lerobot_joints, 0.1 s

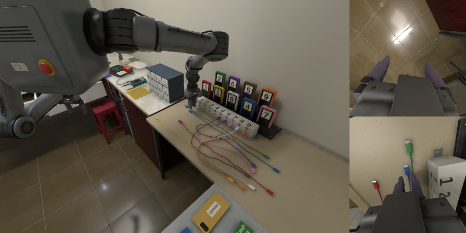R joints 64 61 -97 86 -59 -11 66, 431 -420 57, 0 0 -100, 74 -67 0, 22. L joints -31 -2 8 129 14 -98 -22, 247 305 85, 0 0 -100, 0 -100 0, 94. Torso joints 487. Base. Camera -455 -503 672, 76 18 -62, 19 -98 -5
{"right_j1.pos": 63.8, "right_j2.pos": 60.6, "right_j3.pos": -96.9, "right_j4.pos": 86.3, "right_j5.pos": -59.4, "right_j6.pos": -10.7, "right_j7.pos": 65.8, "right_grip.pos": 23, "left_j1.pos": -30.8, "left_j2.pos": -2.1, "left_j3.pos": 7.7, "left_j4.pos": 129.0, "left_j5.pos": 14.4, "left_j6.pos": -98.5, "left_j7.pos": -22.0, "left_grip.pos": 100, "t1.pos": 486.5, "forward.pos": 0.0, "left.pos": 0.0, "turn_left.pos": 0.0}

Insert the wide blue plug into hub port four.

{"right_j1.pos": 63.1, "right_j2.pos": 60.0, "right_j3.pos": -97.0, "right_j4.pos": 85.3, "right_j5.pos": -58.5, "right_j6.pos": -10.7, "right_j7.pos": 65.5, "right_grip.pos": 23, "left_j1.pos": -30.8, "left_j2.pos": -2.1, "left_j3.pos": 7.7, "left_j4.pos": 129.0, "left_j5.pos": 14.4, "left_j6.pos": -98.5, "left_j7.pos": -22.0, "left_grip.pos": 100, "t1.pos": 486.5, "forward.pos": 0.0, "left.pos": 0.0, "turn_left.pos": 0.0}
